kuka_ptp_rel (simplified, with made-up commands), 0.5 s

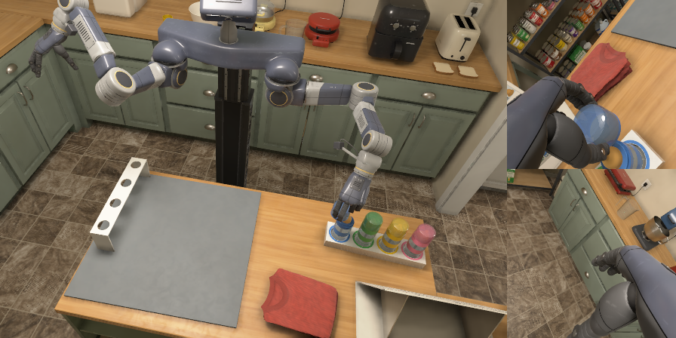R joints 17 113 50 95 -83 -109 -58, 256 -545 407, 0 0 -100, 58 -82 0, 96, tips 15 -12 123, 21 106 124, 4 106 125, -13 107 122, -28 104 102. L joints 89 93 -81 81 109 -66 -30, 469 474 203, 1 0 -100, -94 34 -1, 48, tips 15 -15 124, 24 -78 126, 6 -78 125, -10 -42 56, -22 -42 51. Torso joints 610. Base. Camera 1207 254 1113, -68 -7 -73, -17 98 7

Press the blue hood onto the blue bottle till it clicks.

R: PTP_REL {A1 0.07, A2 0.25, A3 -0.13, A4 -0.36, A5 -0.10, A6 -0.13, A7 0.17}
L: PTP_REL {A1 2.81, A2 -0.70, A3 0.43, A4 -3.10, A5 1.99, A6 -2.32, A7 -5.97}
L: GRIP(32.7)
SET_torso({t1 -2.1})
